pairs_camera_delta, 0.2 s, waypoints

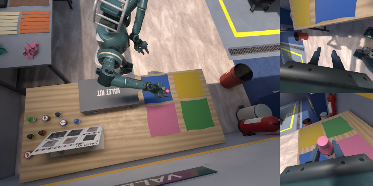R 213 0 1108, 77 22 59, -2 95 -32, 38. L 52 -368 1289, 47 37 80, -87 5 49, 36. Base. Camera 1287, 10 -31 -94

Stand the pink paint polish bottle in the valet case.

R: position x=-1 y=+0 z=-1 rotation rx=+0.0 ry=+0.1 rz=+0.0 grip=-6 | L: position x=-1 y=+0 z=+0 rotation rx=+0.0 ry=+0.1 rz=+0.0 | base forward=-7 left=+0 turn_left=-4.1
